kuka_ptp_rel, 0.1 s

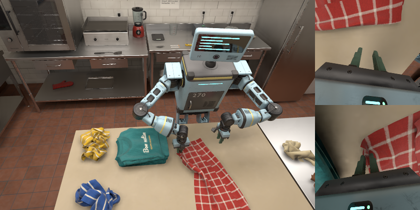R joints 83 50 -100 118 64 -73 67, 363 -217 834, 2 1 -100, -9 100 0, 13. L joints 89 27 -93 118 -107 87 2, 348 68 917, 1 0 -100, -100 0 -1, 32. Torso joints 490. Base. Camera 1150 -498 2004, -74 10 -67, 11 99 3

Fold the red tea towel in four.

R: PTP_REL {A1 -0.06, A2 -0.53, A3 0.01, A4 0.02, A5 -0.37, A6 -0.34, A7 0.62}
R: GRIP(6.7)
